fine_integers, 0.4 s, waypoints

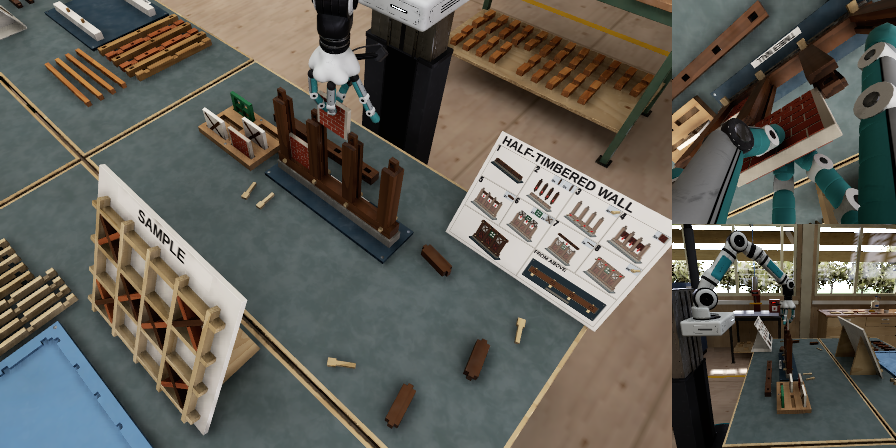R 535 245 351, 0 -4 -100, 100 1 0, 9, tips 0 -13 147, 96 -31 143, 7 10 146, -7 10 147, -96 -32 143. Base. Camera 1117 806 1007, -43 -41 -81, -68 73 -1
53494,24466,35073,21952,22090,-441,908,0,-1275,14666,9558,-3140,14275,719,1041,14626,-730,979,14680,-9578,-3151,14262,0,0,0

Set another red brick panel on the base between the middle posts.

53249,24321,20426,19830,19794,3667,0,0,-149,14011,9986,-3248,13959,519,141,14126,-441,-29,14162,-9996,-3254,13951,3,1,0
